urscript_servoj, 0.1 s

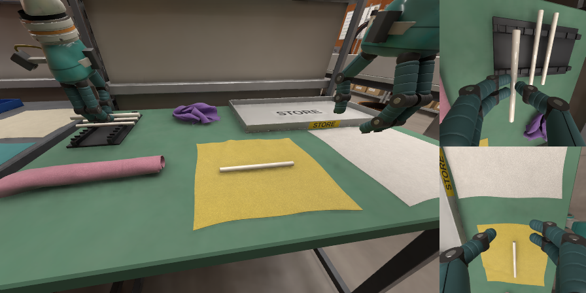R joints 103 82 -98 118 96 -69 -126, 418 -283 109, 9 0 -100, -100 -1 -9, 50, tips 0 -34 145, 12 33 147, -12 34 147. L joints 94 56 -88 88 -97 65 54, 585 199 77, 30 0 -95, 95 -1 30, 5, tips 0 12 145, 12 -10 146, -12 -10 147. Torso joints 483. Base. Head -9 31. Camera 197 -13 201, 84 -13 -52, -15 -99 0
servoj([1.7966, 1.4367, -1.7165, 2.0572, 1.6783, -1.2009, -2.2024]) # right
rq_move(154) # right
set_thumb([0.000, -0.034, 0.145]) # right
set_index([0.012, 0.033, 0.147]) # right
set_middle([-0.012, 0.034, 0.147]) # right
servoj([1.6375, 0.9743, -1.5407, 1.5285, -1.6914, 1.1384, 0.9494]) # left
rq_move(246) # left
set_thumb([0.000, 0.012, 0.145]) # left
set_index([0.012, -0.010, 0.146]) # left
set_middle([-0.012, -0.010, 0.147]) # left
set_torso([0.483])
set_base([0.000, 0.000, 0.0000])
set_head([-0.1491, 0.5485])

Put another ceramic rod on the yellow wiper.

servoj([1.8010, 1.4408, -1.7141, 2.0615, 1.6782, -1.2033, -2.2003]) # right
set_middle([-0.012, 0.034, 0.146]) # right
servoj([1.6720, 0.9468, -1.5573, 1.6076, -1.7126, 1.1566, 1.0654]) # left
rq_move(255) # left
set_thumb([0.000, 0.003, 0.141]) # left
set_index([0.012, -0.003, 0.143]) # left
set_middle([-0.012, -0.003, 0.143]) # left
